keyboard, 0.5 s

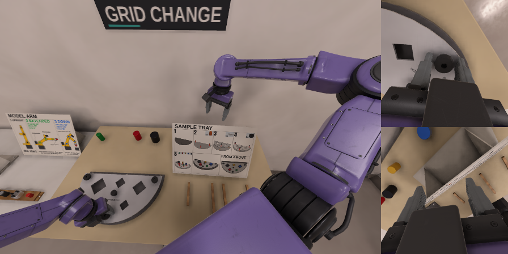R 120 407 442, 0 100 0, 81 0 -58, 74. L -369 670 79, 0 100 0, -81 0 -59, 42. Base. Camera 733, 0 75 66, 100 0 0

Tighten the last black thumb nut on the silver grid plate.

L> a1 q57
